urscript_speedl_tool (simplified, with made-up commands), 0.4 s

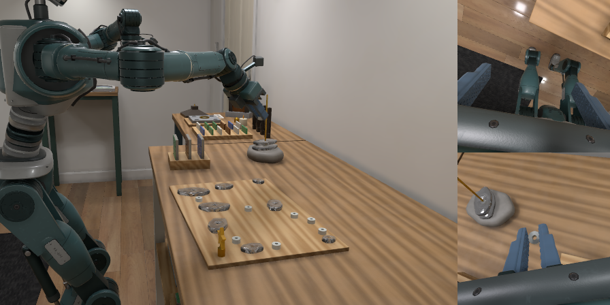R 96 199 1212, 54 71 45, 64 0 -77, 15. L -336 136 1519, 0 100 0, 40 0 -92, 110. Base. Camera 387, 0 25 97, 100 -2 0

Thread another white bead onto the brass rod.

right: speedl(in_tool([0.186, -0.139, 0.037, -0.10, 0.01, 0.09]), a=5)
right: rq_move(255)
left: speedl(in_tool([0.000, 0.000, 0.000, 0.00, 0.00, 0.00]), a=5)
left: rq_move(0)
set_base([0.000, 0.000, 0.000])
